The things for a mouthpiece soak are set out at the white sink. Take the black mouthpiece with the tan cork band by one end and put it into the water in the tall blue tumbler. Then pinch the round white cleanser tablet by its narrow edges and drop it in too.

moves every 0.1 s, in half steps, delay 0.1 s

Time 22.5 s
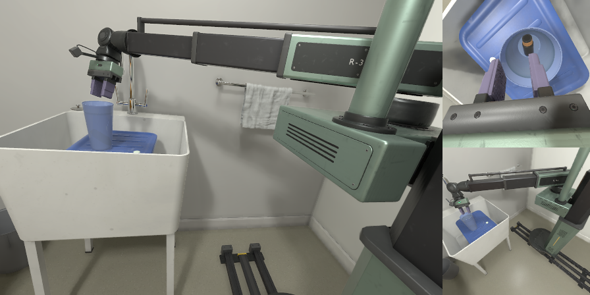C520 R401535425494594467406506534035e425490433

R581512500525566478500
R582510502526566480500
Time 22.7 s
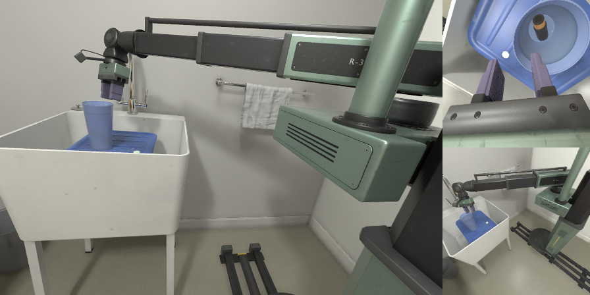C520 R410537425495597477419510557040e433489428

R574508504524564485500
R567504503521556489500
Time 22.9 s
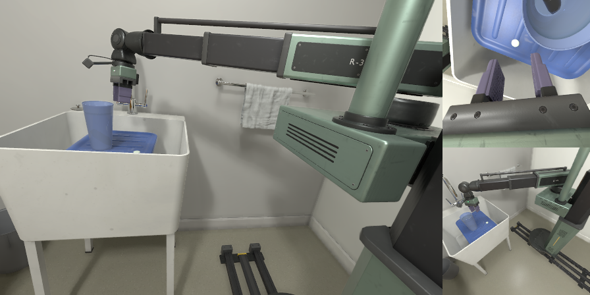C520 R418538426497599487436508577040e441490424

R553502502517544493500
R536500499513530495500
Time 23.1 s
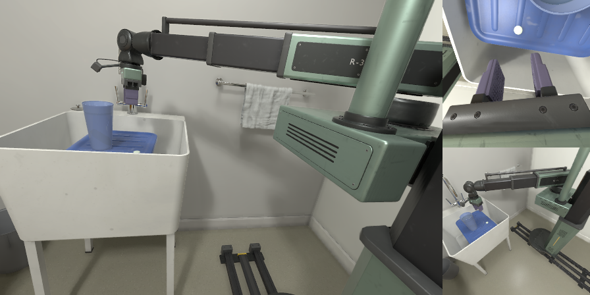C520 R426538426499600495454504588040e448490420

R518500500507516496500
hold
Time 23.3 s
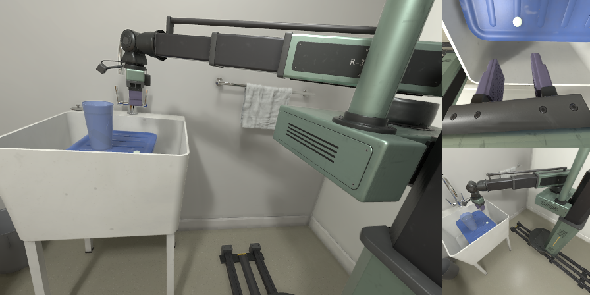C520 R429538426500600500463500593040e452490417

R500500500500500500500
R500500500
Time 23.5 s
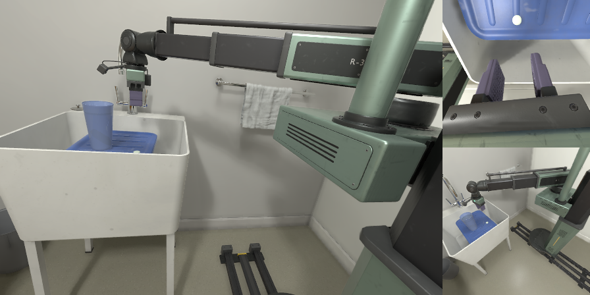C520 R429538426500600500464500593040e452490417

hold
R500506500e500506500
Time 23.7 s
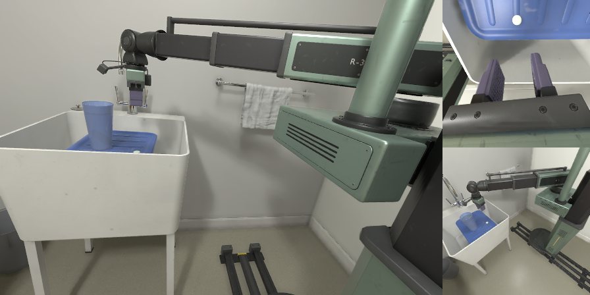C520 R429538426500600500463500593040e452490417

R500518500e500518500
R500530500e500530500
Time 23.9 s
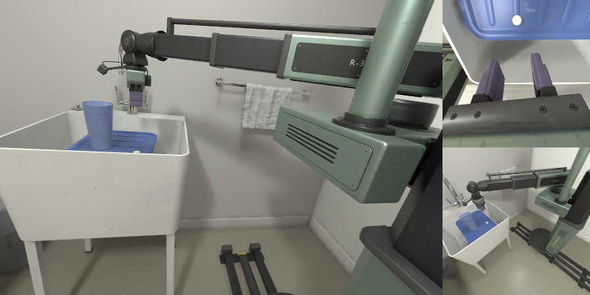C520 R429539426500600500463500593040e452490417

R498540501e500538500
R500550500e500542500
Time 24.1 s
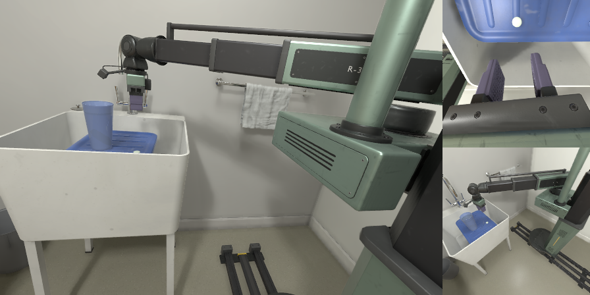C520 R429543426500600500463500593040e452493417

R500556500e500544500
R500556500e500542500
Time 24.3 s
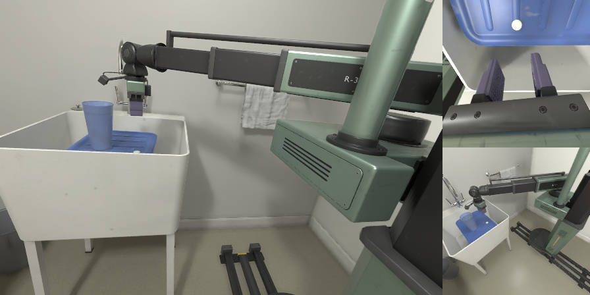C520 R429548426500600500463500593040e452498417

R500558500e500542500
R500556500e500542500
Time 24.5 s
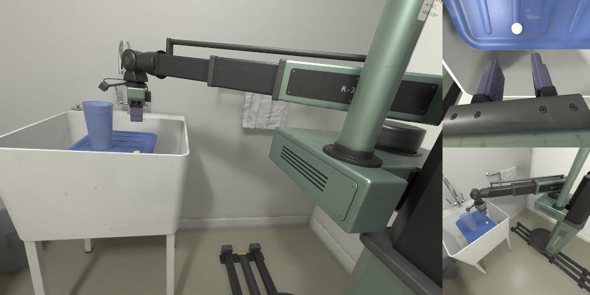C520 R429553426500600500463500593040e452503417

R500554500e500542500
R500556500e500542500
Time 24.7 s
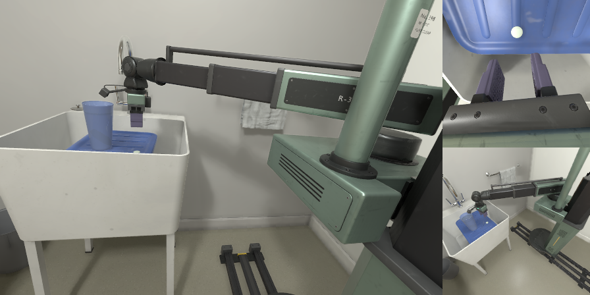C520 R429558426500600500463500593040e452508417

R500558500e500542500
R500558500e500542500
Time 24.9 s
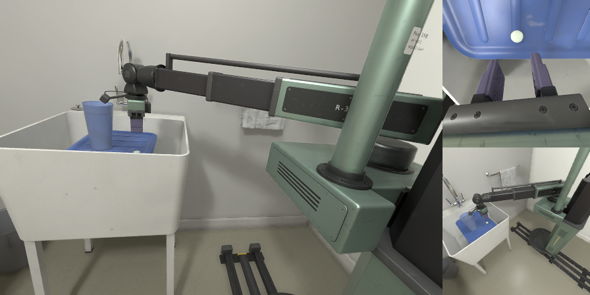C520 R429563426500600500463500593040e452513417

R500556500e500542500
R500556500e500542500
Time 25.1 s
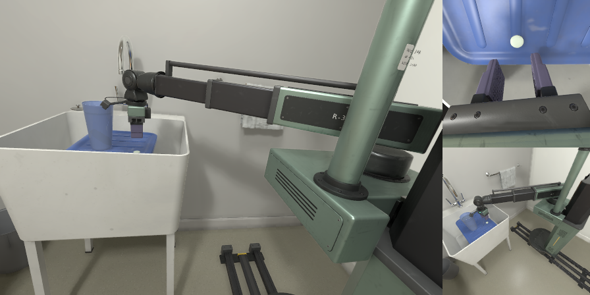C520 R429568426500600500463500593040e452518417

R500556500e500542500
R500552500e500542500
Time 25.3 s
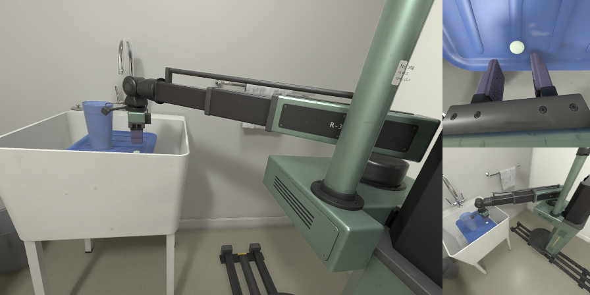C520 R429573426500600500463500593040e452523417

R500544500e500542500
R500530500e500530500
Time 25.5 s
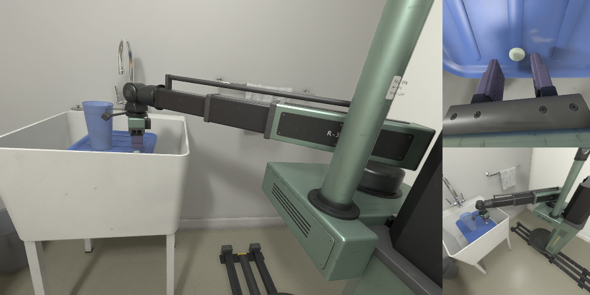C520 R429578426500600500463500593040e452528417

hold
hold
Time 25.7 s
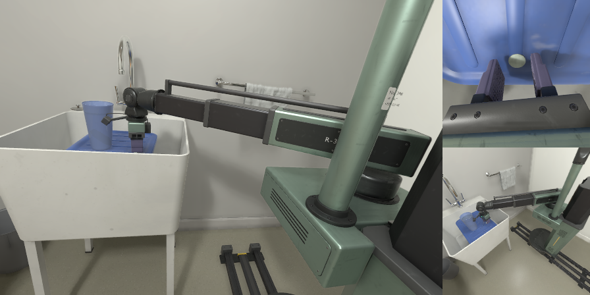C520 R429581426500600500463500593040e452532417

hold
hold
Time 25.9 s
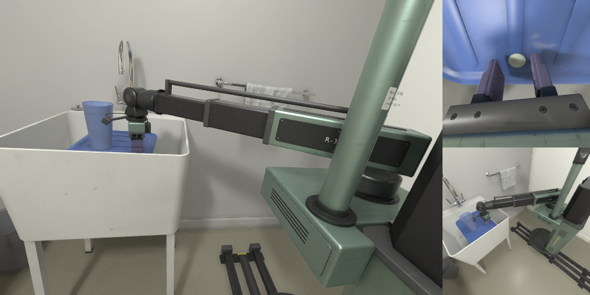C520 R429581426500600500463500593040e452532417

R500502500
R500508500e500508500
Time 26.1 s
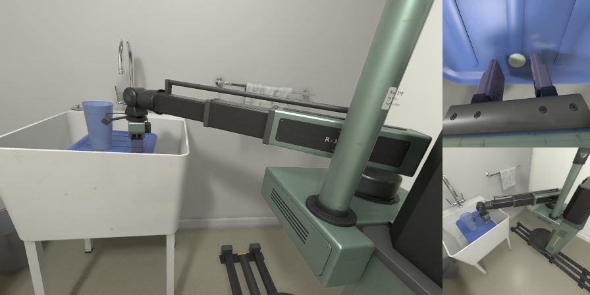C520 R429581426500600500463500593040e452532417

R500516500e500516500
R500518500e500518500
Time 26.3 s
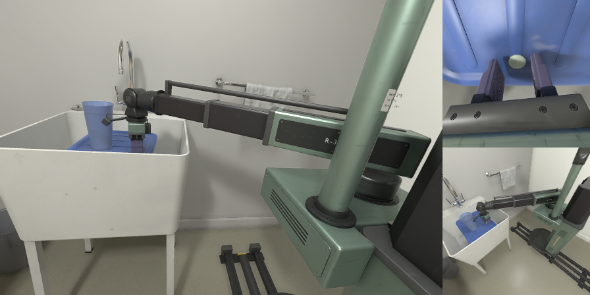C520 R429582426500600500463500593040e452533417

R500512500e500512500
hold
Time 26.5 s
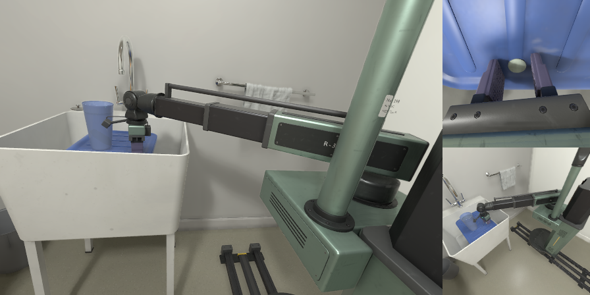C520 R429584426500600500463500593040e452535417

hold
hold
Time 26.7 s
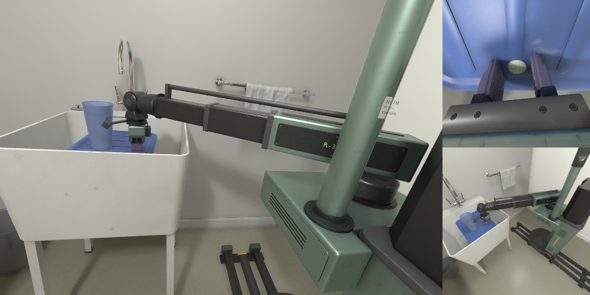C520 R429584426500600500463500593040e452535417

R499500498500500500480
hold
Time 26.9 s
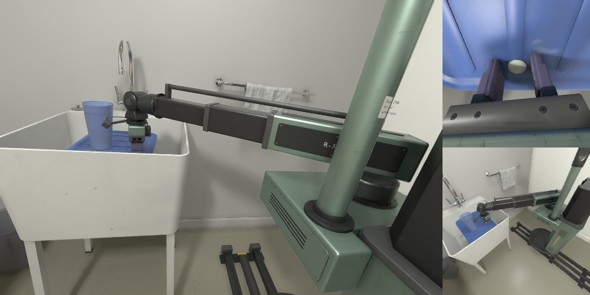C520 R429584426500600500463500593040e452535417

R500500500
hold
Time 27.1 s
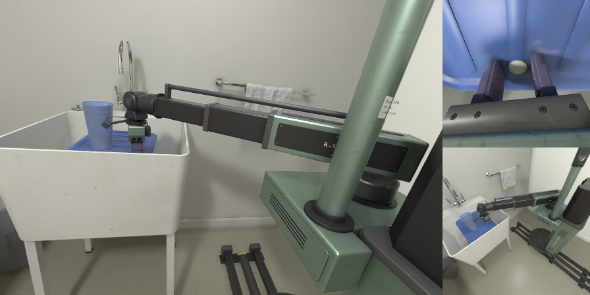C520 R429584426500600500463500593040e452535417

hold
hold
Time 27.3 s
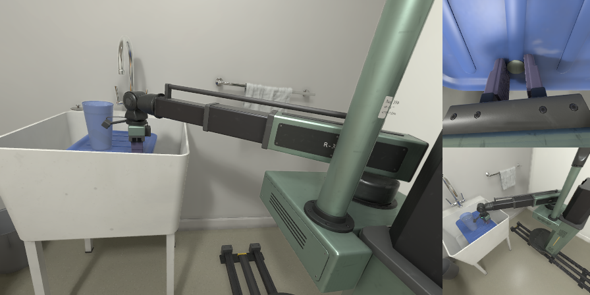C520 R429584426500600500463500593023e452535417

hold
hold
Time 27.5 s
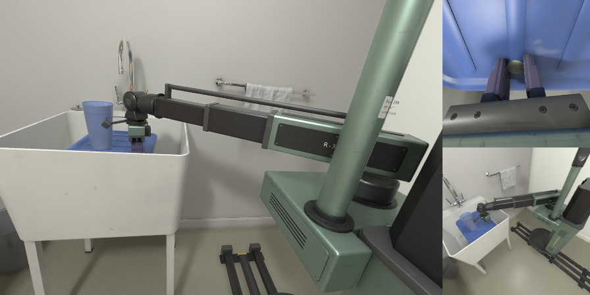C520 R429584426500600500463500593023e452535417

R500496500
R500488500e500488500
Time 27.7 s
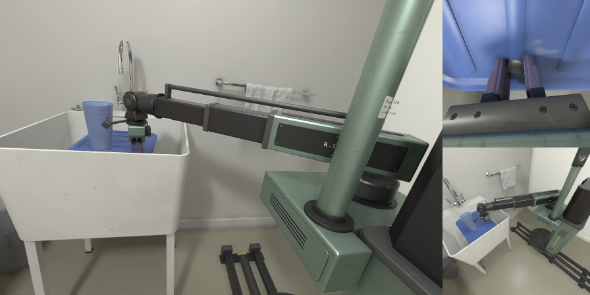C520 R429584426500600500463500593023e452535417

R500478500e500478500
R500468500e500468500
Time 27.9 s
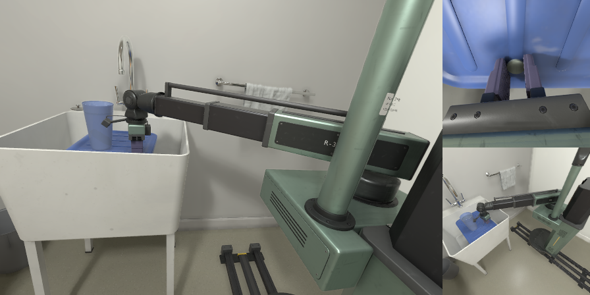C520 R429582426500600500463500593023e452534417

R500456500e500462500
R500446500e500458500
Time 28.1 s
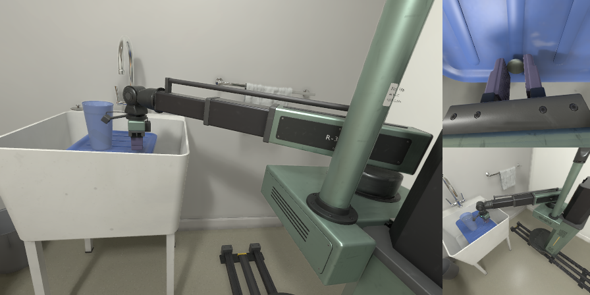C520 R429578426500600500463500593023e452531417

R500444500e500456500
R500444500e500458500
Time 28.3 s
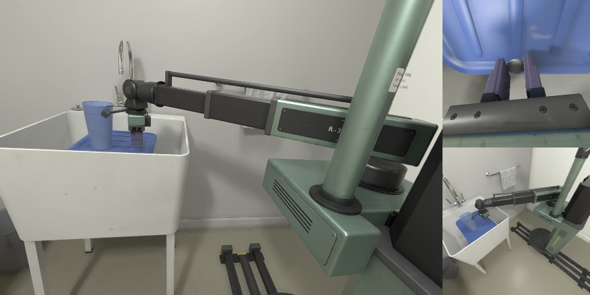C520 R429573426500600500463500593023e452526417

R500442500e500458500
R500444500e500458500
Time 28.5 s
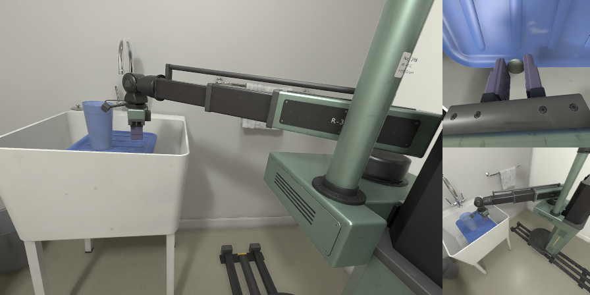C520 R429568426500600500463500593023e452521417

R500444500e500458500
R500442500e500458500
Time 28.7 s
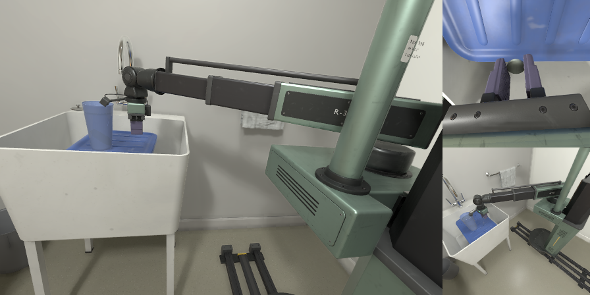C520 R429563426500600500463500593023e452516417

R500444500e500458500
R500444500e500458500
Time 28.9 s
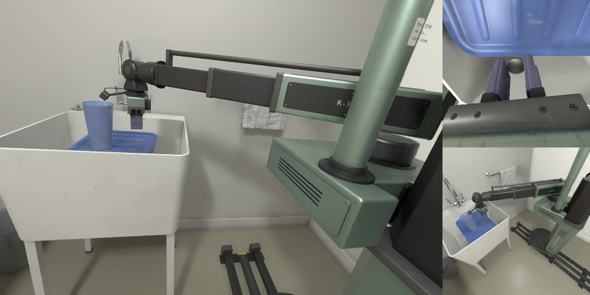C520 R429558426500600500463500593023e452511417

R500444500e500458500
R500444500e500458500
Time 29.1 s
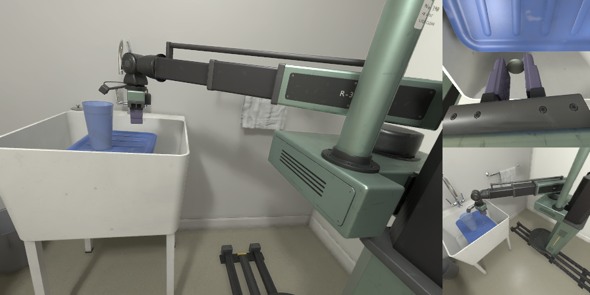C520 R429553426500600500463500593023e452506417

R500444500e500458500
R500444500e500458500
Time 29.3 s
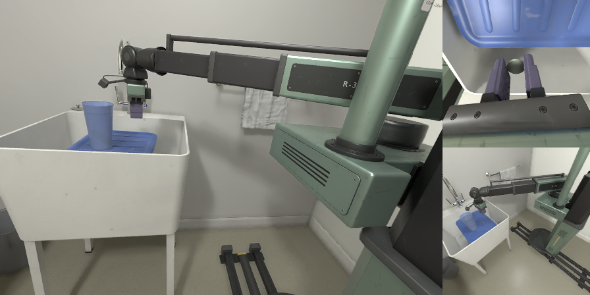C520 R429548426500600500463500593023e452501417

R500446500e500458500
R500456500e500458500
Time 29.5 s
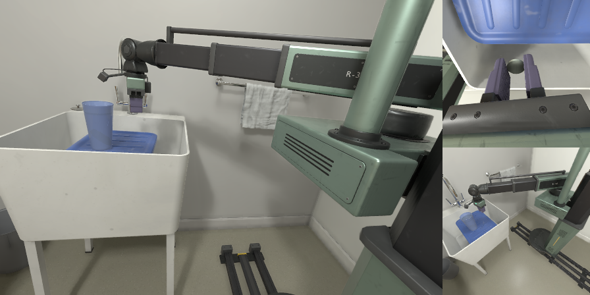C520 R429543426500600500463500593023e452496417

R500468500e500468500
R500486500e500486500
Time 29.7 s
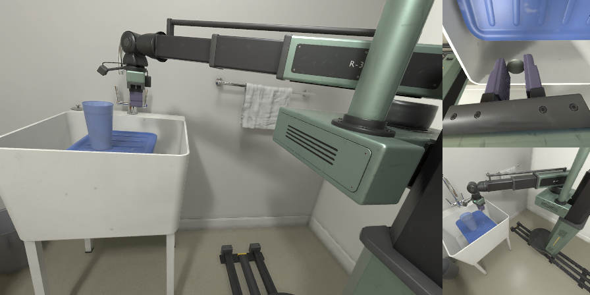C520 R429538426500600500463500593023e452491417

hold
hold
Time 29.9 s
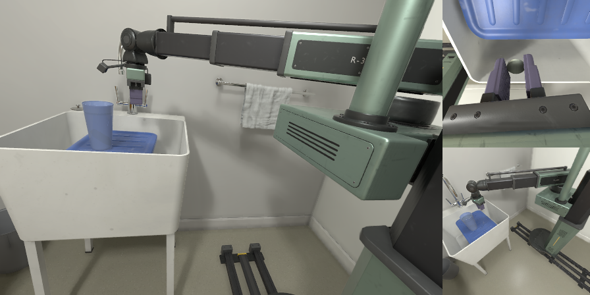C520 R429537426500600500463500593023e452489417

R482500500
R462500500
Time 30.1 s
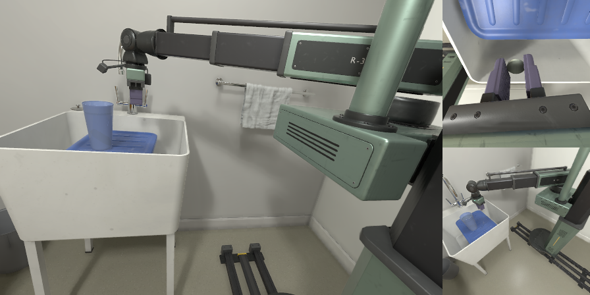C520 R429538426500600500463500593023e452489417

R440500502
R427500502
